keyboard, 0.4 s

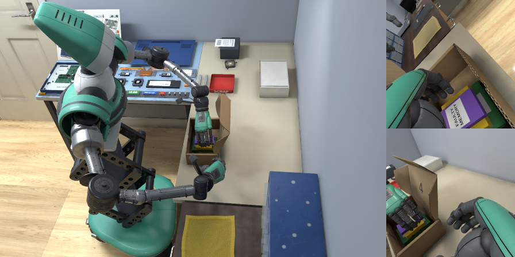R -46 1209 931, -35 64 69, 90 2 44, 52, tips 15 13 124, 21 80 125, 4 81 125, -12 81 122, -27 83 109. L -64 1312 1165, 14 99 -3, 11 2 99, 64, tips 15 -7 124, 21 -86 125, 4 -86 126, -13 -86 122, -28 -89 109. Base. Camera 2170, -6 73 68, 100 9 0

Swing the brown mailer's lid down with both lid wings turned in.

L> a25 r46 w48 k2 q8 j3 x11 thumb 0 -7 0 index 0 6 0 middle 0 5 0 ring 0 5 0 little 0 6 1
